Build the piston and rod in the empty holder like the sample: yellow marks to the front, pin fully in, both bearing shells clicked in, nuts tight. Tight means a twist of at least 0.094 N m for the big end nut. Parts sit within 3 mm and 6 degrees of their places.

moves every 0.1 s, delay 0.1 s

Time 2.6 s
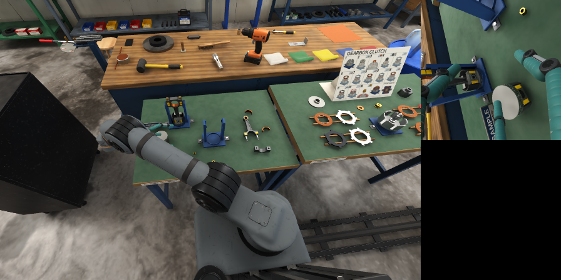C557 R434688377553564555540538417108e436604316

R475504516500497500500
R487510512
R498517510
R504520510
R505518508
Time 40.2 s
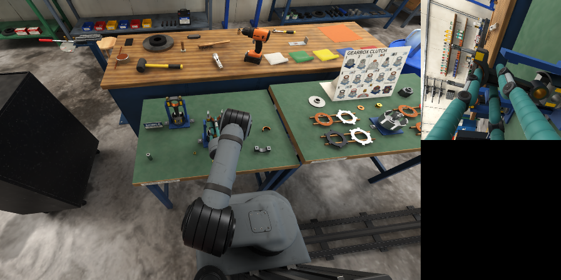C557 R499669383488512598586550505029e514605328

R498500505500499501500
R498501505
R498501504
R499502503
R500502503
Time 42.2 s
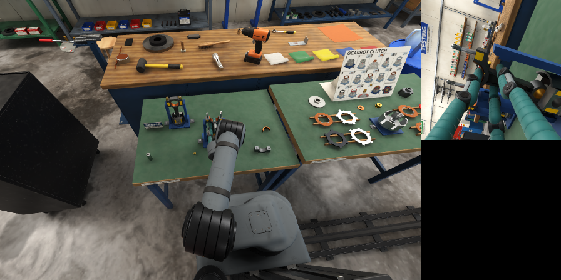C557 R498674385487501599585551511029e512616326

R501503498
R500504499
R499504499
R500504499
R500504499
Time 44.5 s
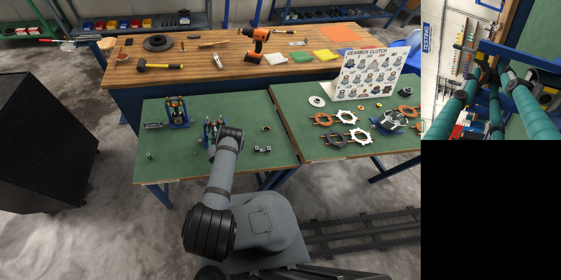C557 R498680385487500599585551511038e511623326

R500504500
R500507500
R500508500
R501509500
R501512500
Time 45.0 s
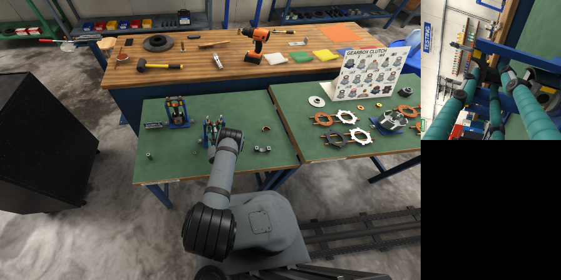C557 R497681385486499599585551512040e511626326

R501514499
R501514499497501501507
R501513499
hold
hold
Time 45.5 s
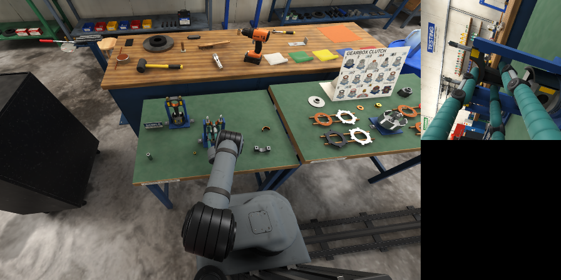C557 R497682386486496599585551514042e511627326

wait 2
R502503499
R502494498
R502493491
R502494483
R501497476500500501500
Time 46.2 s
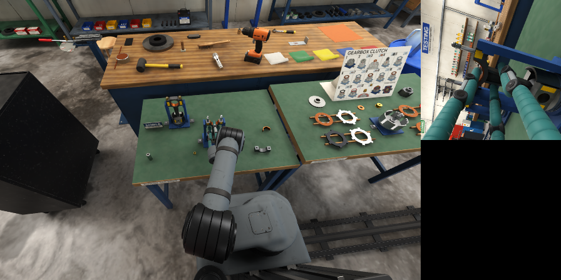C557 R498680382487501599585552511038e512622323

R497499475498499502500
R485499477492497508500
R473499480486496515503
R461501481479495520500
R454503481474495523500
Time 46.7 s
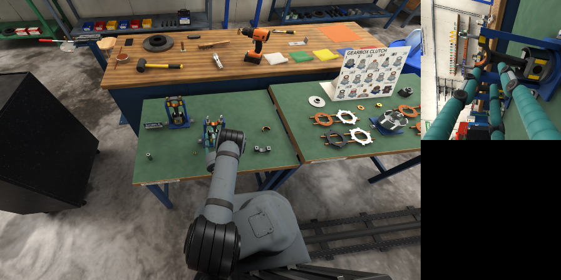C557 R490679369481514597575566505041e507612322

R453507486471496523500
R454510490470496521500
R457512493472496517500e477455512
R459513494474495513500
R459512493476494508500e475460499
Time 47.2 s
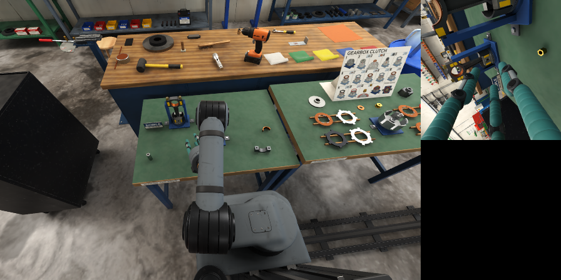C557 R467684362464551578548582468041e492590329

R460513495477493504500e475461491
R457512495479491500500
R456512493480490497500e470475492
R453512492482488494500
R451510488485487491500
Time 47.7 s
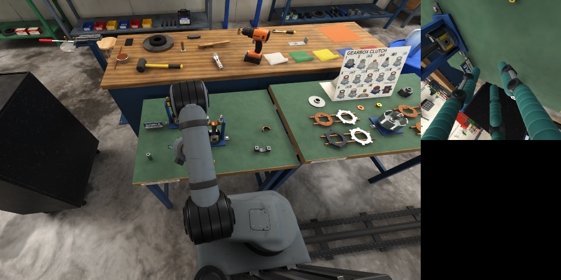C557 R443690359454576546554565447041e476574325

R450507485489488489500
R449504482492489488500
R457502482494491490500
R470500486497494494500
R486500493499497498500
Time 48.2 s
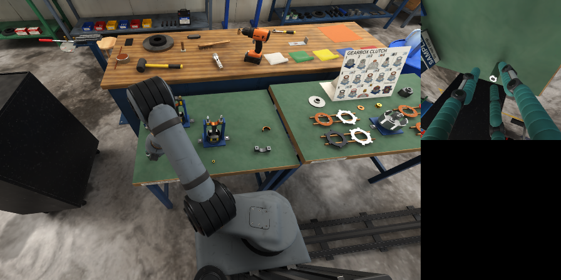C557 R419693351463590524575544451041e458571318

hold
hold
hold
hold
hold
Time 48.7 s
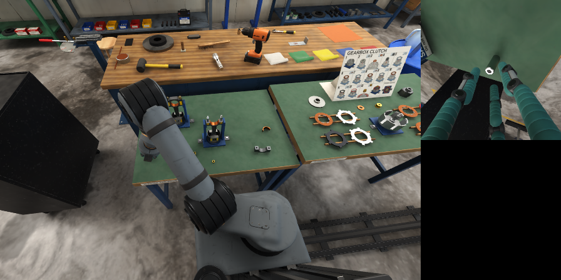C557 R417693349464590523576543452041e457571317

R497512501499500499500
R495523502499499499500
R495525502
R496520502
R498510501
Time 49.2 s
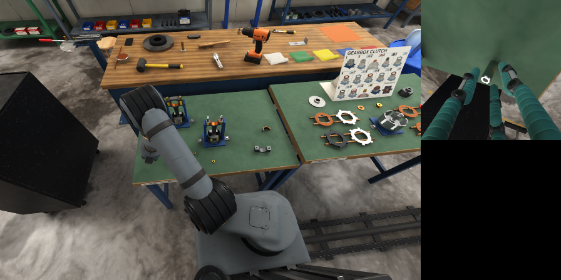C557 R415702350464591522577542452041e454579320

R500503500
hold
R500500500500500500472
hold
hold
hold
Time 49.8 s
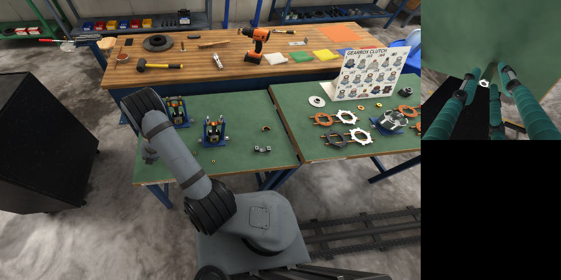C557 R415703350464591522577542452031e454580320

hold
hold
hold
hold
hold
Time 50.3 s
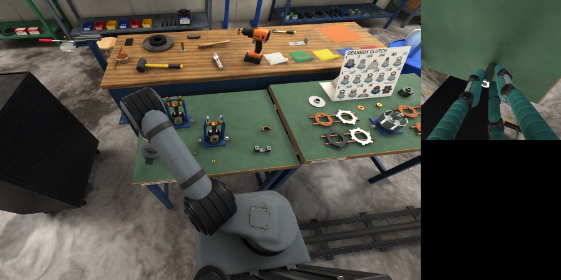C557 R415703350464591522577542452024e454580320

hold
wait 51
R503489501500504501500
R507478503499508502500
R516473506499516504500
R526475508498523506500
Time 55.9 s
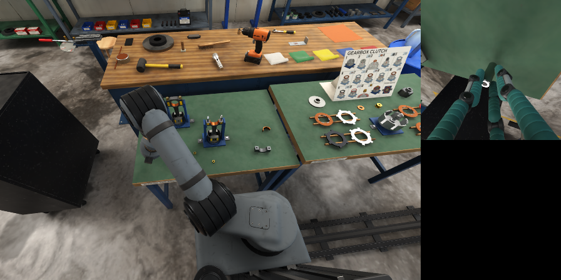C557 R417697351464590525572543445024e457574318

R540482509498528506500
R550490509498531505500
R557497508498532505500
R557501507498532505500
R548503506496533511500
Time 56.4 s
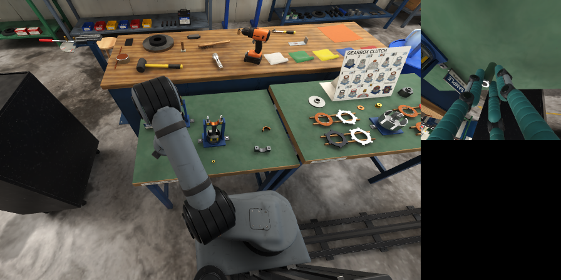C557 R441690356472588539527546415024e469568317

R538503505495535517500
R533504504494538523500
R531504503493540527500
R531503503493541530500
R531504503494541531500
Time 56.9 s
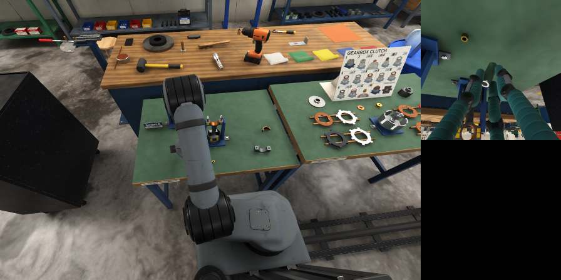C557 R461692358470582549449530419024e485574326

R532504503494541532500
R531504503494540532500
R531505503495539533500
R532505503496539534500
R531505503497538535500
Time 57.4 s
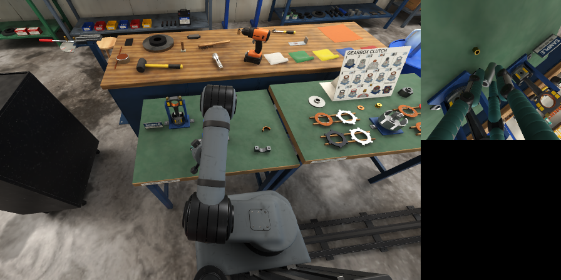C557 R478695360468569565405475479024e507589331

R530505503498536535500e527528480
R530506503499536536500e523531481
R530505501500535536500
R527507503501533536500
R524507503503531535500
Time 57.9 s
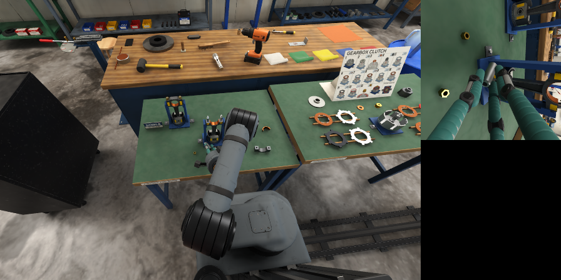C557 R494697362477553582447422535024e521607325

R518505501503525528500
R511503500503518520500e499525505
R505502500502509510500
R502501501500503503500
hold
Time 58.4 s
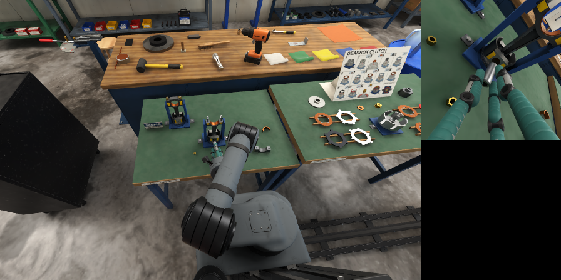C557 R501700363488543590494410542024e522618325

hold
R499500500
hold
hold
hold
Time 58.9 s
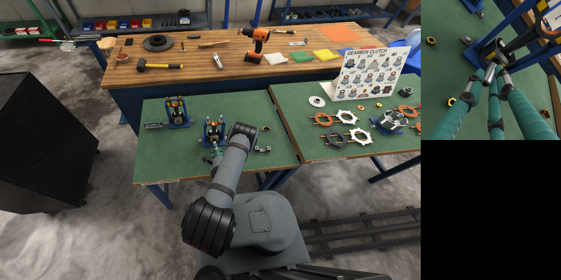C557 R501700363488543589494410543024e522618325

R500500501501501501500
R500500504
R499500505501502501500
R499500506501502502500
R498501505501502501500
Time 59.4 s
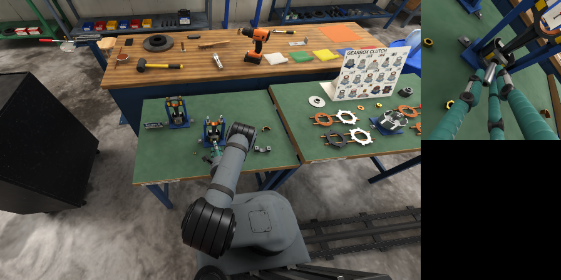C557 R500700364489542590496409542024e519618326

R499501505
R500500506
R500499506
R499499506
R499500505
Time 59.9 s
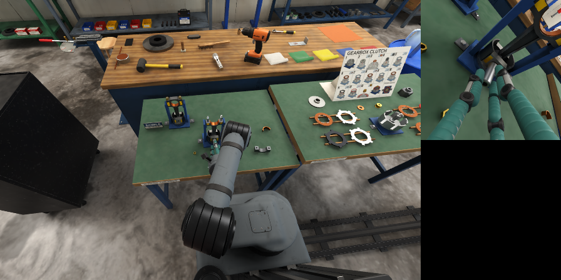C557 R500700368490541590497409541024e516618327

R499500505
R499500506
R500500506
R500500506
R499499506
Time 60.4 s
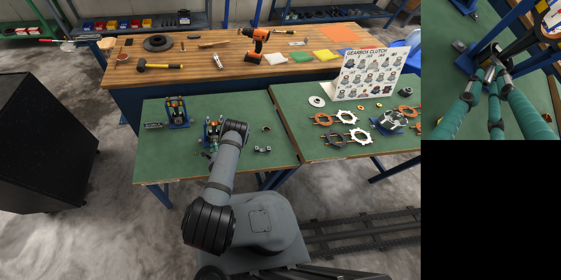C557 R500700371490541590497409541024e514617329

R499499506
R499500505
R499500506
R499500507
R499500510
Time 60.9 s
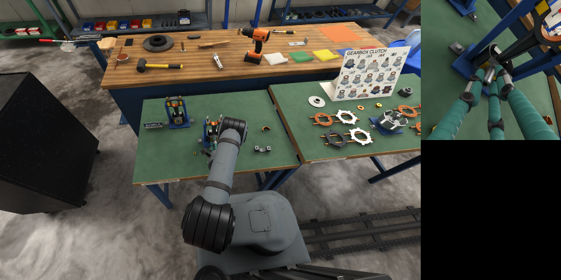C557 R499700373490542590497409542024e513616331

hold
hold
hold
R500500499
hold
